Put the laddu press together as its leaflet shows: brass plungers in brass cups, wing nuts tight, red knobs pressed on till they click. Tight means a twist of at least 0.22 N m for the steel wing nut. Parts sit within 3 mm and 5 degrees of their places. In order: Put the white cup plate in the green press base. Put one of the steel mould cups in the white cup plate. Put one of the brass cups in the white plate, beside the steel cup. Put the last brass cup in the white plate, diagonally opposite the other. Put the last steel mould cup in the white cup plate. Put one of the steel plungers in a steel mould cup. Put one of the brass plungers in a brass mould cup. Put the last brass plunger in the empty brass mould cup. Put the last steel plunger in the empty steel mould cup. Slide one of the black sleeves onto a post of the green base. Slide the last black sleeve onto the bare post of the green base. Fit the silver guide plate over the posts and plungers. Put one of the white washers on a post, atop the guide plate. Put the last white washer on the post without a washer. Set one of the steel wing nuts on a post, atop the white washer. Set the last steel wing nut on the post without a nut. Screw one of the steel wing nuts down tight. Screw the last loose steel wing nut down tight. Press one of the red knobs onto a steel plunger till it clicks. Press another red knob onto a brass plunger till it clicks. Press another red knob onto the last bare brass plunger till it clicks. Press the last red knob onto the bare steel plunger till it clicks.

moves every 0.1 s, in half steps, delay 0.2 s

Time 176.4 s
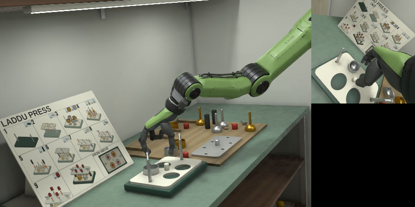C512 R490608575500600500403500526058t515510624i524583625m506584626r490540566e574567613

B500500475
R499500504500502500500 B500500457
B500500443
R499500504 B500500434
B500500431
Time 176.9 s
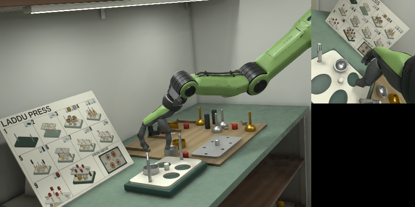C512 R487608592500600501406500534058t515510624i523583625m506584626r490540566e574567620

B500500435
B500500444
B500500458
B500500476
hold
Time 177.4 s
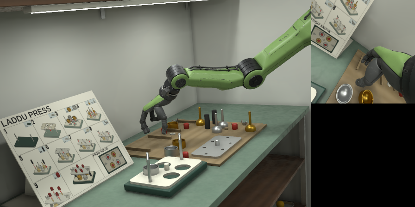C512 R487608638500600500416500555058t515510624i523583625m506584626r490540566e578567646

R500500494
hold
hold
hold
R502492500500502500500
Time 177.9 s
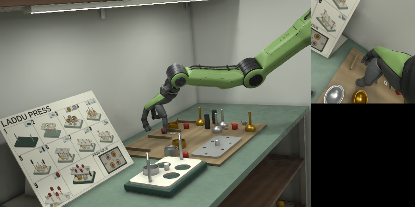C512 R488608643500600500418500557058t515510624i523583625m506584626r490540566e580567650

R504482498500504500500
R520470498500510500500
R544466504500520500500
R572478507500530500500
R586496509500534500500
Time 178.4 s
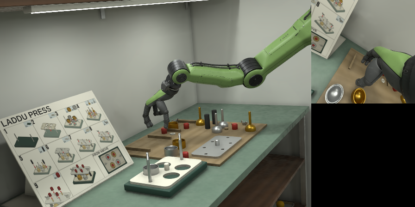C512 R491604642500600500421500561058t515510624i523583625m506584626r490540566e580567651

R574518509500528498500
R552534506500516498500
R526536502
R510530500
R502516500
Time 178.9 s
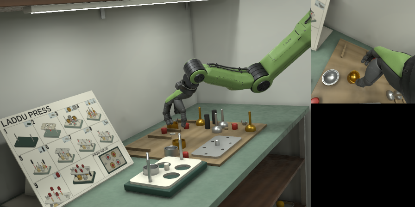C512 R508606644500600500436500577058t515510624i523583625m506584626r490540566e588574659

R500506500500498500500
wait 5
R500500500
hold
hold
R500506500
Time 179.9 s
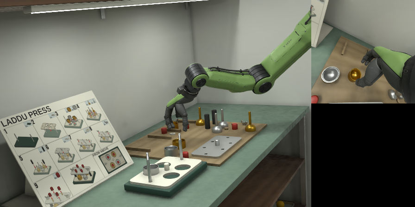C512 R508609645500600500435500576058t515510624i523583625m506584626r490540566e589575660

R500516500500498500500
R500530500500492500500
R498542502500488500500
R498548502500488500500
R500548500500488500500
R502536498500490500500
